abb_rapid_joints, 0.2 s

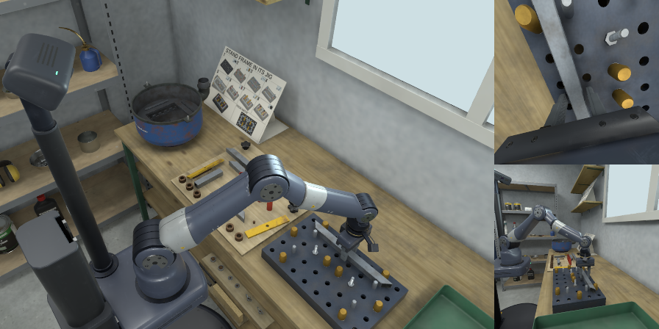R joints 28 61 54 0 64 -119, 584 -283 63, 0 0 -100, -100 -1 0, 39. Torso joints 463. Base. Camera -157 -660 1169, 46 56 -68, 78 -63 1
MoveAbsJ [28.4,61.4,54.4,0.0,64.3,-118.8], vmax, fine, tool0;
g_MoveTo 38.6;
Set_torso [463.5];
Set_base [0.0,0.0,0.0];

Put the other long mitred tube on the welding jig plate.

MoveAbsJ [28.3,60.2,54.5,0.0,65.4,-118.7], vmax, fine, tool0;
Set_base [0.0,-0.1,0.0];
